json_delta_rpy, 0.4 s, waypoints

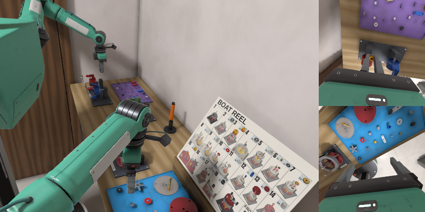R 517 -256 999, 0 0 -100, 0 -100 0, 110. L 287 663 948, 0 1 -100, 36 -93 -1, 14. Base. Camera 530 -764 1536, 9 86 -50, 100 -6 8

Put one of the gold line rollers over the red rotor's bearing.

{"right": {"position": {"x": 0.0, "y": 0.0, "z": 0.2}, "rotation": {"roll": 0.0, "pitch": -0.1, "yaw": 0.0}}, "left": {"position": {"x": -105.3, "y": -25.3, "z": 3.6}, "rotation": {"roll": -9.8, "pitch": -3.2, "yaw": 0.2}, "grip": 0.00}, "base": {"forward": 0.6, "left": 0.2, "turn_left": 0.0}}
